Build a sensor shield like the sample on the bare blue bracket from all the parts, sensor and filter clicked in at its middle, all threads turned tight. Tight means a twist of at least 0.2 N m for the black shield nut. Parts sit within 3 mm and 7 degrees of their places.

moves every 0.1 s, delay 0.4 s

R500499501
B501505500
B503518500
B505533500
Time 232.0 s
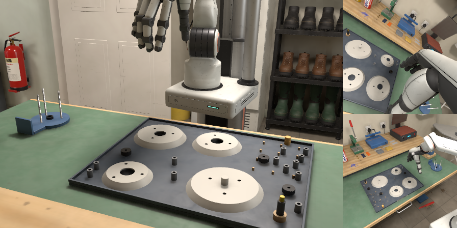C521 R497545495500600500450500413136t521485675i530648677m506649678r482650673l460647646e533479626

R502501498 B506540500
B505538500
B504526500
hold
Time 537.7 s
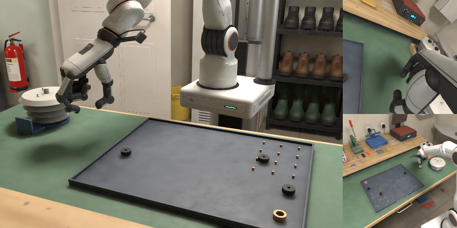C521 R445593476499600500416499446024t524534654i524598657m509562606r486558593l470555584e525480572

R530513475
R522509483499500499500
R511504491
hold
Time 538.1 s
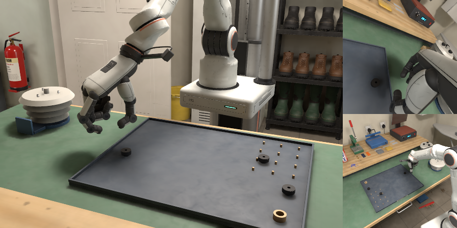C521 R461601461499600501416500446024t524534654i524598657m509562606r486558593l470555584e526483563

hold
R500499502
R500499502500500500500
R500499501
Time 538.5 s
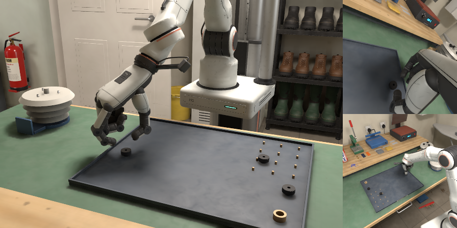C521 R467603456500600500416500446024t524534654i524598657m509562606r486558593l470555584e527484559

R501503499t501506500i501495500
R502511498
R502516498t500505500i500495500
R502516499i501495500
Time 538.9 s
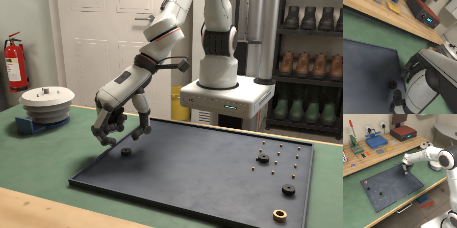C521 R467603456500600500416500446024t524534654i524598657m509562606r486558593l470555584e527484559

R501511500t500501500i501495500
R500505501t500502500i501495500
R500500501t500503500i500495500
Rt500503500i500495500
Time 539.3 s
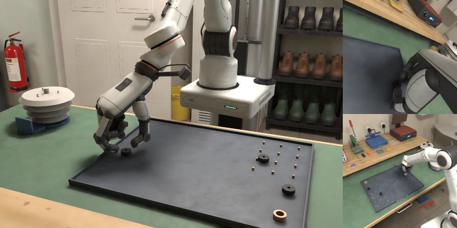C521 R468609455500600501416500446015t524540654i524592657m509562606r486558593l470555584e526486556

Rt500504500i500495500
Rt500499500i500499499
Rt500502499i500498498m500500498r500500499l500500499
Rt501503498i501496497m500499495r500500496l501500496
